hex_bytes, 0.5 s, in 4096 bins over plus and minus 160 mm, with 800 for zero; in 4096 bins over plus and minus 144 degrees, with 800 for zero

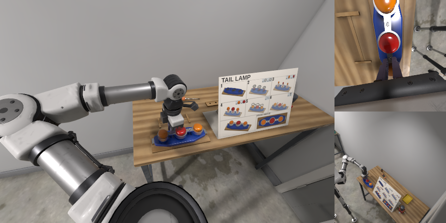R 19 444 323, -1 100 0, 36 0 -93, 12. Base. Camera 534, 0 71 70, 100 0 0

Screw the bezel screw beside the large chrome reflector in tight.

7FC7FD8007FB8004C1E4A800800800
